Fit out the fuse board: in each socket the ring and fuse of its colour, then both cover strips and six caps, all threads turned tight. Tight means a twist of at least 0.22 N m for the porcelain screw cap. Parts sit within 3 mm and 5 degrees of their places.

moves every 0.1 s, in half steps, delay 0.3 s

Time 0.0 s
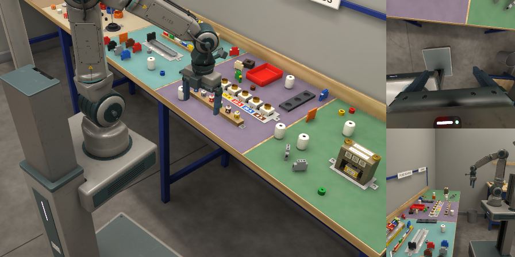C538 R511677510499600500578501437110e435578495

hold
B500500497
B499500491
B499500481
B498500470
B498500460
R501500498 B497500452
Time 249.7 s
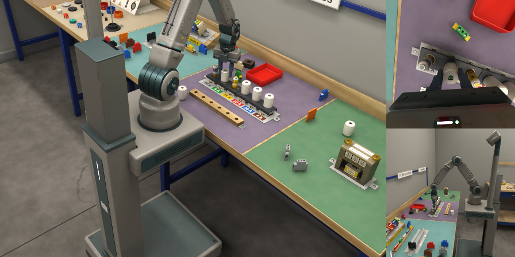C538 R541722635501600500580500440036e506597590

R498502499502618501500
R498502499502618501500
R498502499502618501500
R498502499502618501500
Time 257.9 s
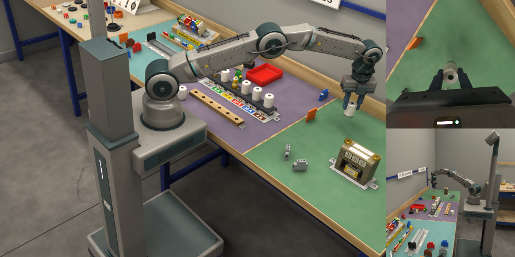C538 R647702562501600500599499516036e563630551

R391500569499426502500
R389500570500426500500
R391500571500426500500
R391498569499426502500
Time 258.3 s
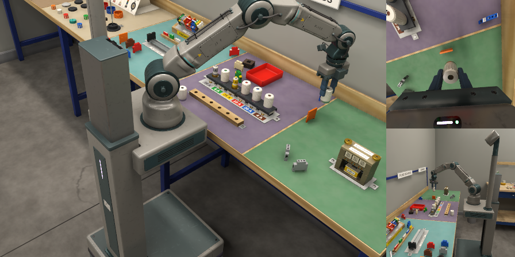C538 R624701577500600500576500565036e548609554

R391498569499428502500
R391500571500428500500
R391500571500426500500
R393500569499426502500
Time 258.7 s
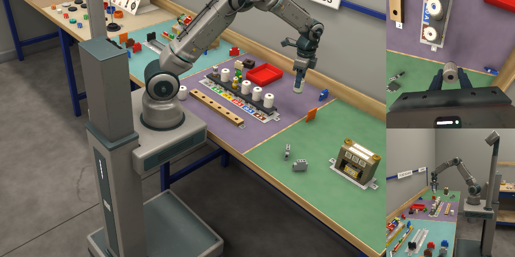C538 R600701591500600500530500595036e536598555

R393498569499428502500
R391498569500428500500
R391500569500426500500
R400502565500426500500
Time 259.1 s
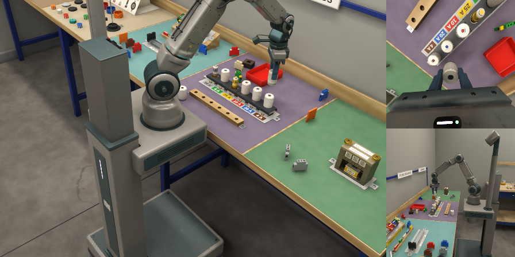C538 R580701605500600500482500598036e527592557

R413502558499428502500
R430504542499428502500
R450510529502432501500e513506498
R475516516502456501500e523512494
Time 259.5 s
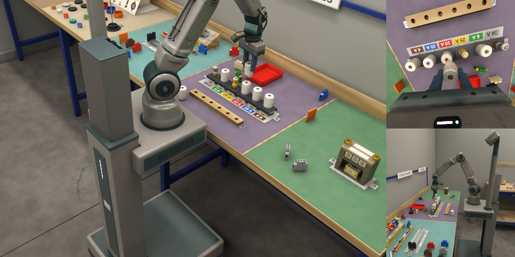C538 R557701619500600499428501570036e521589560

R490518506e524512496
R497512503
R499504502500500500500
hold
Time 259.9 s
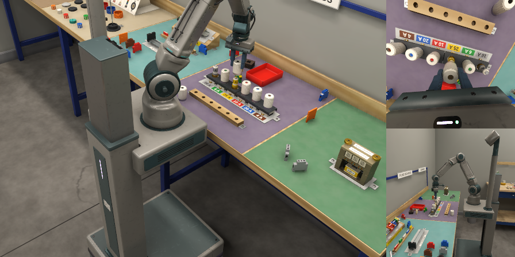C538 R552704622500600500412500548036e525591559

hold
R502508501
R501518502e516512501
R499536502e536524498
R500550500e548532499
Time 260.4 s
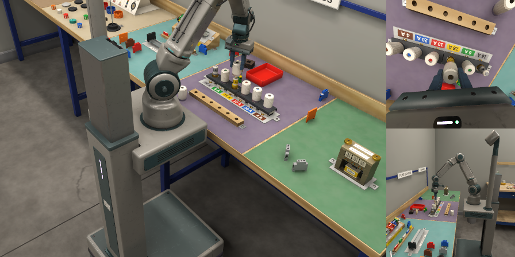C538 R552705622500600500412500548036e526592560

R500550500e540528505
R500542500
R498528499
R500518500
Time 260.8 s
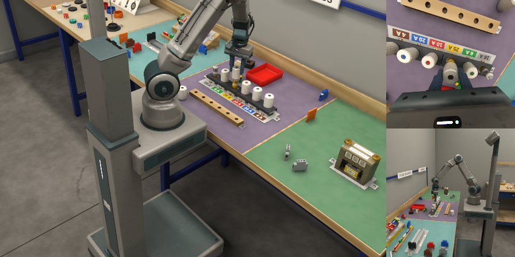C538 R552714623500600499412500548036e534597560

R501512498
R500510500
hold
hold
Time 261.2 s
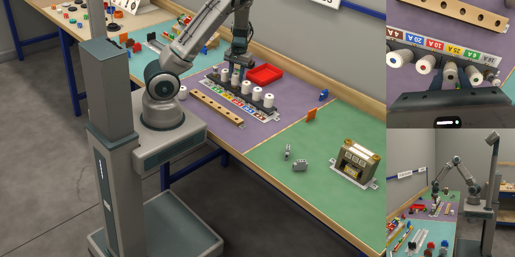C538 R552720623500600499412500548036e536600562

R502504501500550500500
R502504499502600501500
R502504499502620501500
R501504498499622502500
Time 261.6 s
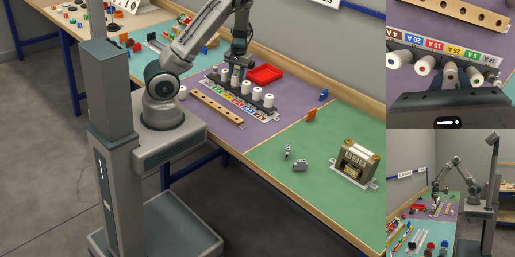C538 R552720623500600499420500560036e535599563

R501504498499622502500
R501504498502624501500
R501504498502624501500
R501504496501622502500
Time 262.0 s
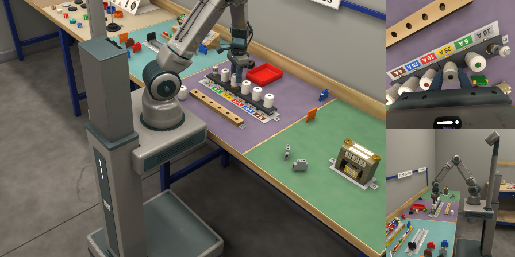C538 R552720623500600500495500600036e528596569

R501504496502622501500
R501504496502622501500
R501504496502622501500
R501504496502624501500
